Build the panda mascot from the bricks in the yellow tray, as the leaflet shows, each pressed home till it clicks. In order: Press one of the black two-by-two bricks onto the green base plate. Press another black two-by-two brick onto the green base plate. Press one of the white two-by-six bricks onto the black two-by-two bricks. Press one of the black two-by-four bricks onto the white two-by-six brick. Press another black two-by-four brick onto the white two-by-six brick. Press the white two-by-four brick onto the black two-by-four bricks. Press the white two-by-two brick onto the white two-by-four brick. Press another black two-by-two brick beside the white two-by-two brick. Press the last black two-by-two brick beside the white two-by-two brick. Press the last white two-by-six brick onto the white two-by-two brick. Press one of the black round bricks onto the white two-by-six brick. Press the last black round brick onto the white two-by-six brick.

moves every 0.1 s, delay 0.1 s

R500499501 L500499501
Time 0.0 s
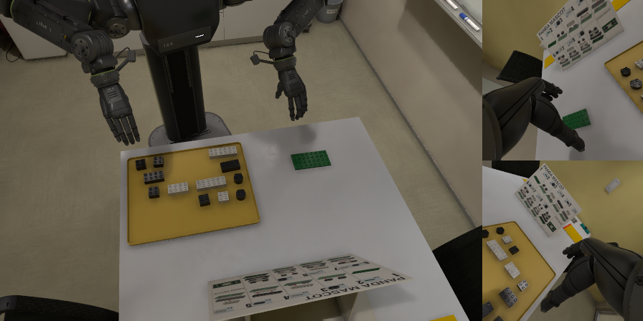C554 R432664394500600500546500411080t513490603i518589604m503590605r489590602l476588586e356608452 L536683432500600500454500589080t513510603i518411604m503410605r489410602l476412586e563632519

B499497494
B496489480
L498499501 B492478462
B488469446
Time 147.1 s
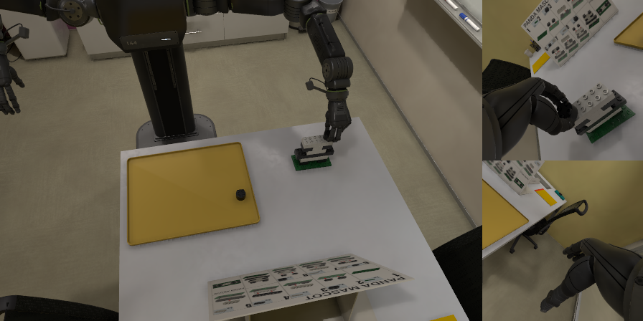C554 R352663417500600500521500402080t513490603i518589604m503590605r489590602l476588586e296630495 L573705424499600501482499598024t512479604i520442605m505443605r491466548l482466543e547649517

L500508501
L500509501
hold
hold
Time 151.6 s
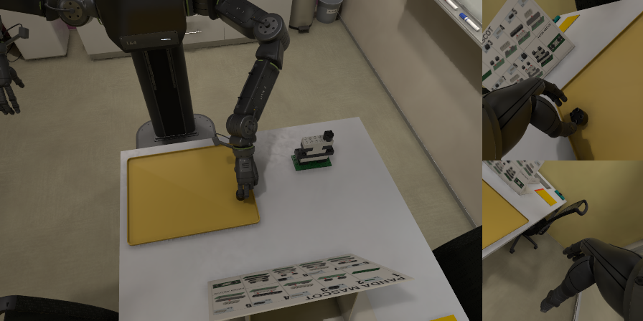C554 R352663417500600500521500402080t513490603i518589604m503590605r489590602l476588586e296630495 L504725386500600500483500599039t513487604i519435605m505435605r492466555l482467550e524651474

L500518501
L500517501
L500515501
L500512501
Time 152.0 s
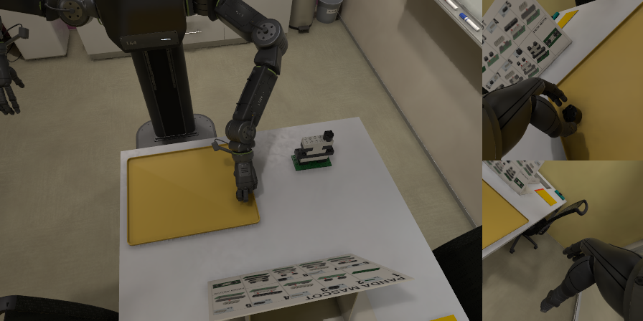C554 R352663417500600500521500402080t513490603i518589604m503590605r489590602l476588586e296630495 L504731386500600500483500598039t513487604i519435605m505435605r492466555l482467550e523654473

hold
hold
hold
hold
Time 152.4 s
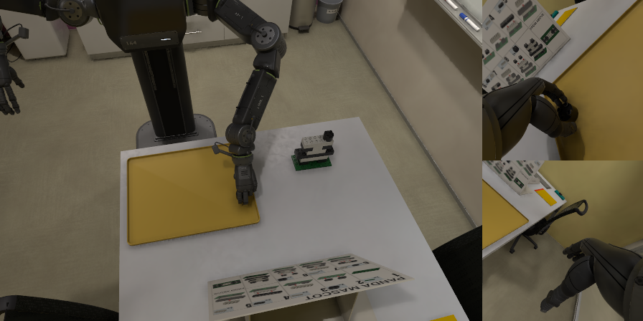C554 R352663417500600500521500402080t513490603i518589604m503590605r489590602l476588586e296630495 L504735386500600500483500598039t513487604i519435605m505435605r492466555l482467550e523656472

hold
hold
L501500502
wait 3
Lt500497500i500503500m501502500
Lt500495500i500505500m501504500
hold
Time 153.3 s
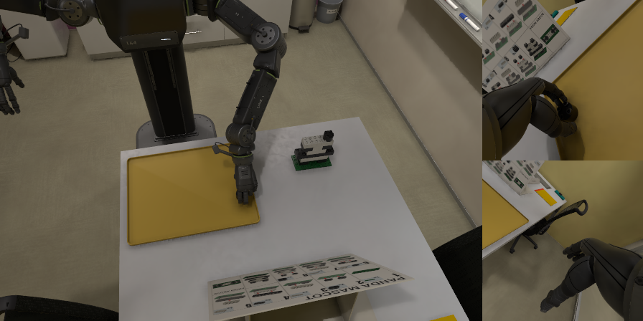C554 R352663417500600500521500402080t513490603i518589604m503590605r489590602l476588586e296630495 L504735386500600500483500598039t513487604i519435605m505435605r492466555l482467550e523656472

Lt500496500i500505500m500504501
Lt500496500i500505500m500504501
Li500505500m500504500
Lt500501500i501500500m500506500
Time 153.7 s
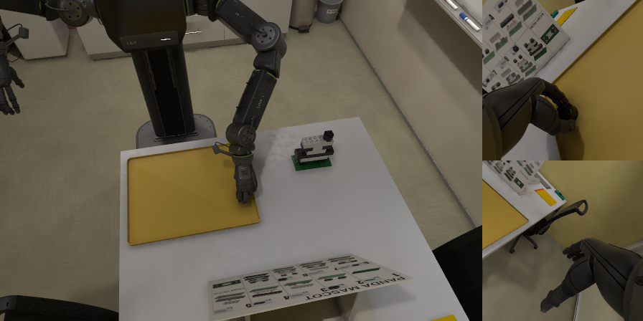C554 R352663417500600500521500402080t513490603i518589604m503590605r489590602l476588586e296630495 L504735386500600500483500598029t513482604i520441606m506440606r492466555l482467550e523656472

Lt500499500i500502500m500501500
Lt501489498i499506498m499504498r500500499l500500499
Lt502480495i499510497m499507497r500500497l500500498
L500498501t501482496i499508498
